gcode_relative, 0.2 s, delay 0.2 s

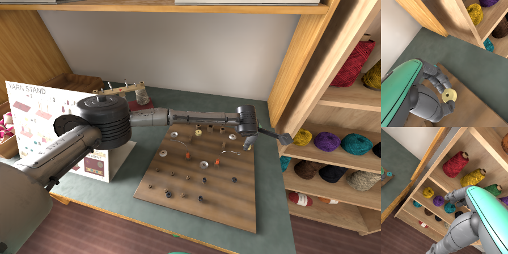R 352 -372 435, 0 1 -100, 100 0 0, 96, tips 15 -12 123, 21 106 124, 4 106 125, -13 107 122, -28 104 102. L 533 -110 51, 1 1 -100, -92 40 -1, 20, tips 15 -27 124, 23 -63 125, 6 -62 125, -9 -40 57, -21 -39 52. Base. Head 12 39. Camera 126 17 508, 70 17 -70, 21 -98 -2

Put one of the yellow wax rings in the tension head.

T2 G91 G1 X4.8 Y41.5 Z23.6 A-0.2 B0.3 C2.7 S5.3
T2 M100 (ring) 0.4 -1.7 -0.7
